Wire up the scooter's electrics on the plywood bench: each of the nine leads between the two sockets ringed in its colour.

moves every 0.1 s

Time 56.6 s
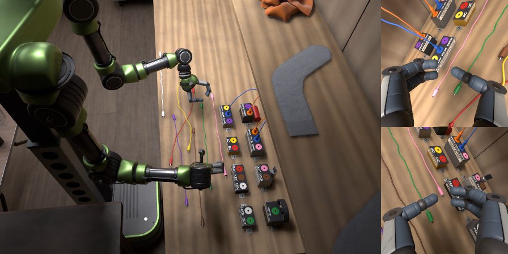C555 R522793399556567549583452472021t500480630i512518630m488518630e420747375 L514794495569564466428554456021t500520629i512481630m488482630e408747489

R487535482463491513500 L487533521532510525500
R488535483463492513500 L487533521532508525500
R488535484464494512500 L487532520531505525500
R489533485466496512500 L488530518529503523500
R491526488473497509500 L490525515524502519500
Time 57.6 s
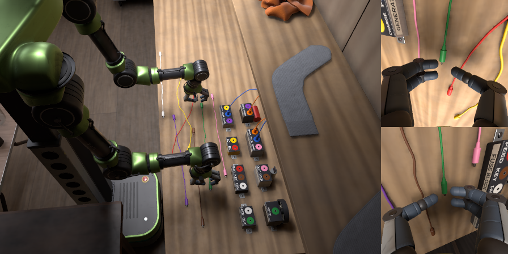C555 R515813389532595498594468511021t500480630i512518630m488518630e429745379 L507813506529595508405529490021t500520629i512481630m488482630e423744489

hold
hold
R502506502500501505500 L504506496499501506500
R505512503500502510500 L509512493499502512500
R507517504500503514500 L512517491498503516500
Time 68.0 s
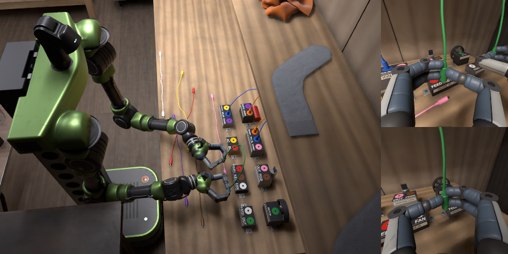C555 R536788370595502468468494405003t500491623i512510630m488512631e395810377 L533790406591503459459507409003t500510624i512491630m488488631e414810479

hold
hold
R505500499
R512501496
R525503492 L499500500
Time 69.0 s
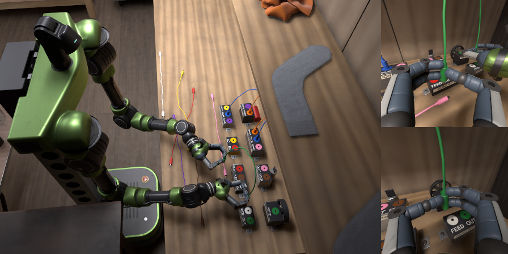C555 R557792363595502468469493405003t500491623i512510630m488512631e414811375 L533791406591503459459507409003t500510624i512491630m488488631e414810479

R556507482
R556507482499500500500
R554507483
R551506484
R541504488
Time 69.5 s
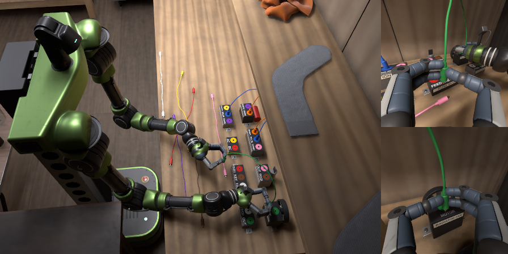C555 R579795356595502468469492405003t500491623i512510630m488512631e434808372 L533791406591503459459507409003t500510624i512491630m488488631e414810479

R529503491
R516501495
hold
hold
hold
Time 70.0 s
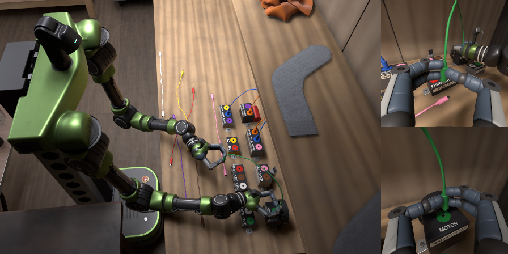C555 R585795354595502468469492405003t500491623i512510630m488512631e442805370 L533791406591503459459507409003t500510624i512491630m488488631e414810479

hold
hold
hold
R499499502
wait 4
R498503502499500500500
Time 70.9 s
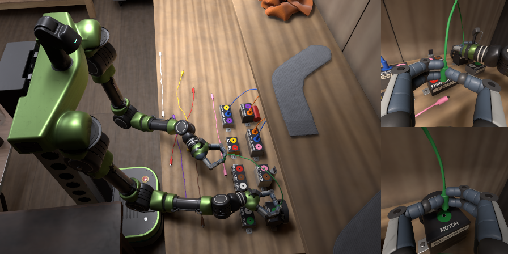C555 R585796354595502468469492405003t500491623i512510630m488512631e442805370 L533791406591503459459507409003t500510624i512491630m488488631e414810479

R498506503
R499508503
R500508502
R501507501
R501507501
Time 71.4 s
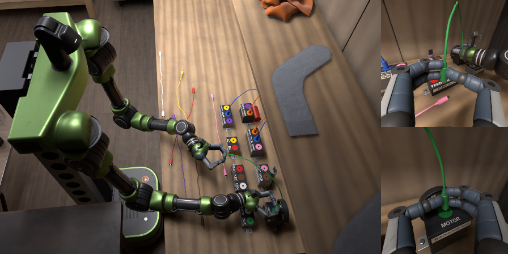C555 R585799355595502468469491405003t500491623i512510630m488512631e442806370 L533791406591503459459507409003t500510624i512491630m488488631e414810479

R500508501
R499509501
R497512501
R497515501
R497517501
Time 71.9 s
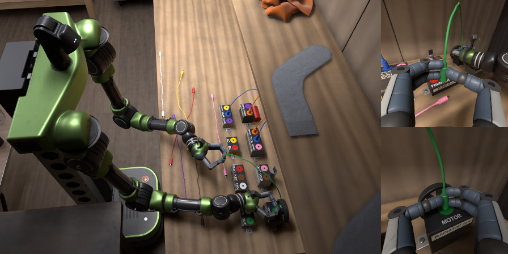C555 R585801355595501468468491406003t500491623i512510630m488512631e442806370 L533790406591502459459507409003t500510624i512491630m488488631e414810479

R497520501
R497518501
R497520501
R497520501
hold
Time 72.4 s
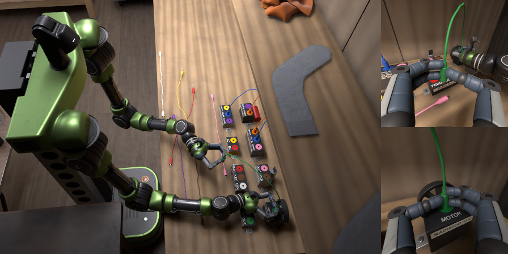C555 R585802355595500468468491406003t500491623i512510630m488512631e442805370 L533790406591502459459507409003t500510624i512491630m488488631e414810479

R497520501
hold
R497520501500500502500
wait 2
R497513501
R498507501500500501500
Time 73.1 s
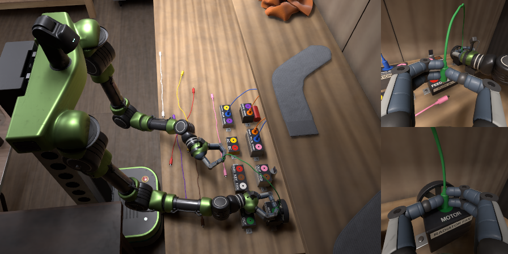C555 R585802355595500468468491406003t500490624i512510630m488512631e442806370 L533790406591502459459507409003t500510624i512491630m488488631e414810479

R498502501500500500500
R499499501t500519486
R499499500499500499500t500514491i500485490m500484489
Rt500502501i500497497m500496496
R498499500t500492505i500506500m500505499
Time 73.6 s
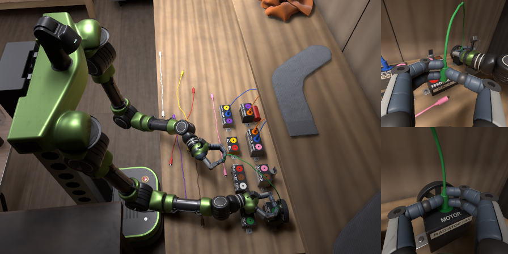C555 R585802355595500468468491406004t500490624i512511630m488512631e441806371 L533791406591503459459507409003t500510624i512491630m488488631e414810479

Rt500490506i500508500m500506499
Rt500490506i500507501m500506500
Ri500504501m500503501
Rt500499500i500501500m500501500
R499498501t500501499
hold
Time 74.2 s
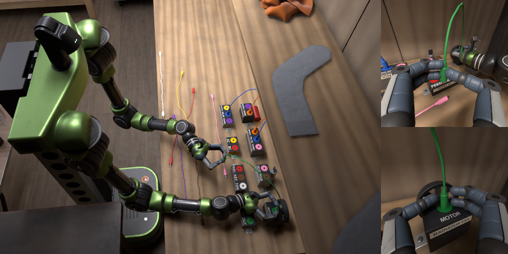C555 R585802355595499468468491406020t500481630i512518630m488518630e441806371 L533791406591503459459507409003t500510624i512491630m488488631e414810479

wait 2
R498498501
R497495501
R494493502
R490493503
R484494506
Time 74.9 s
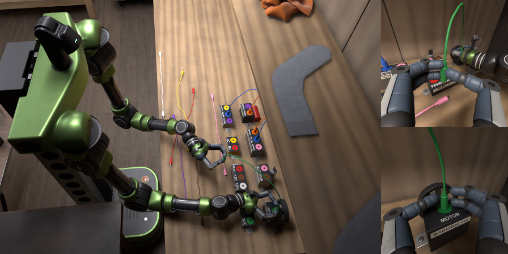C555 R583800355595499468468491406020t500481630i512518630m488518630e440806371 L533791406591503459459507409003t500510624i512491630m488488631e414810479

R472494510
R460493514
R450492517
R444490519
R441490520
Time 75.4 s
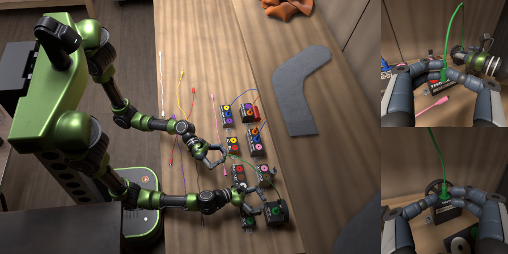C555 R569798360595500468468491406020t500481630i512518630m488518630e426810374 L533791406591503459459507409003t500510624i512491630m488488631e414810479

R441489519
R447483517500499498500 L499499499
R455475514500499497500i500501500m500501500 L500499496
R467463509500498495500 L500498492
R477453504500498493500 L500498489
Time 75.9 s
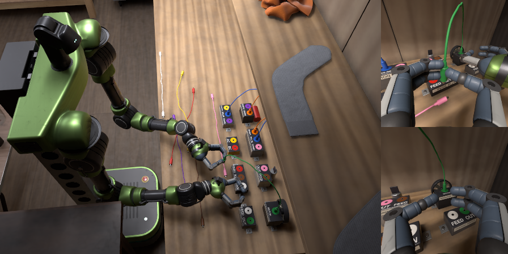C555 R550791366595498469469491405020t500481630i512518630m488518630e408811376 L533790405591503459459507409003t500510624i512491630m488488631e414810479

R485444500500497492500 L500498486500500501500
R490440498500497491500 L500497485
R492438498500497491500 L500497485
R492437498499497492500 L500497485
R492437498499497492500 L500497485
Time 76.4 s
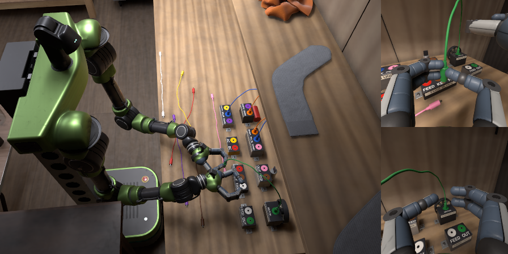C555 R545768366595487472472495404021t500481630i512519630m488519630e410811376 L534790399591503459459506409003t500510624i512491630m488488631e417809477

R492436498498497492500 L500497485
R492437498498498492500 L501497484
R493437498497498492500 L501497484
R493437498497498492500 L501497484
R492438498497498493500 L500497484
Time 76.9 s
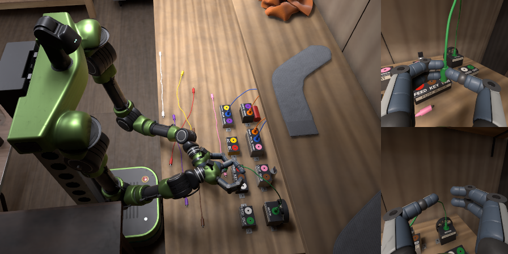C555 R543743365594477476474495404021t500481630i512519630m488519630e421810374 L534789392591503459459506409003t500510624i512491630m488488631e419808474

R491442500497498493500 L500497482
R491450504497498492500 L501497478
R490468513497498491500 L502497468
R489487523497497491500 L503497458
R488504532498497490500 L503496448
